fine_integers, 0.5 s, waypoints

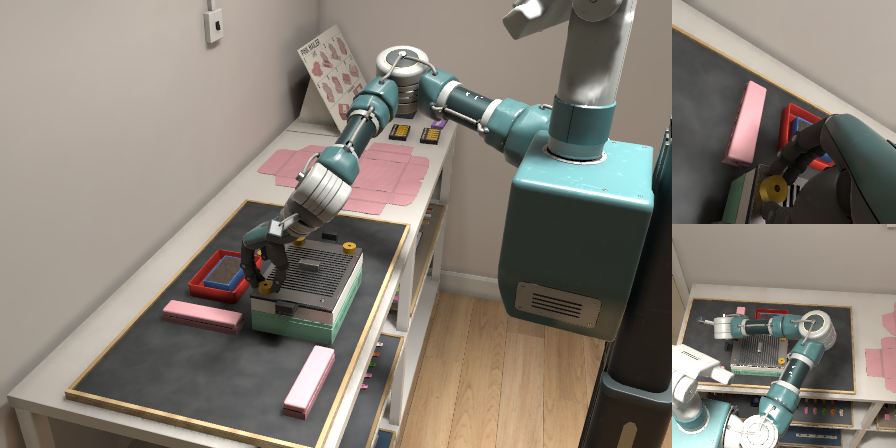R 509 38 113, 0 -1 -100, 99 -12 0, 22, tips 15 26 124, 24 64 126, 6 64 126, -11 43 56, -22 42 51. Base. Camera 20 855 743, 35 -81 -48, -91 -41 2
50891,3829,11338,23421,20815,-31,2243,1481,2631,12403,2358,6392,12573,581,6358,12649,-1054,4323,5560,-2200,4151,5083,0,0,0

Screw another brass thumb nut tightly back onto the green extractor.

51073,3911,11338,11492,29252,-151,4054,1477,1946,12405,2350,7464,12477,583,7462,12551,-996,4046,6093,-2155,3992,5542,-44,-62,6
